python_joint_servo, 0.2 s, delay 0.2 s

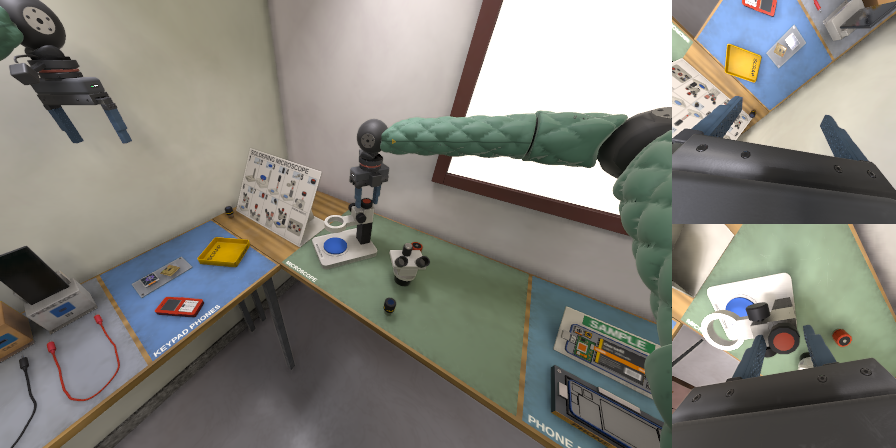R joints 104 35 -103 101 -80 83 41, 781 -93 189, 0 0 -100, 40 -92 0, 53. L joints 141 69 -125 95 108 -101 23, 703 579 415, 0 0 -100, 0 100 0, 110. Torso joints 646. Base. Head 0 37. Camera 150 4 579, 79 1 -61, 1 -100 0
right.servo_j([1.813, 0.616, -1.800, 1.769, -1.401, 1.446, 0.712])
right.gripper.move(0.053)
left.servo_j([2.459, 1.196, -2.180, 1.662, 1.883, -1.771, 0.403])
left.gripper.move(0.110)
torso.move(0.646)
base.move(0.000, 0.000, 0.000)
head.move(0.008, 0.643)

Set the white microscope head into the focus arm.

right.servo_j([1.819, 0.617, -1.797, 1.769, -1.396, 1.451, 0.731])
left.servo_j([2.460, 1.197, -2.180, 1.665, 1.882, -1.771, 0.404])
head.move(0.011, 0.643)
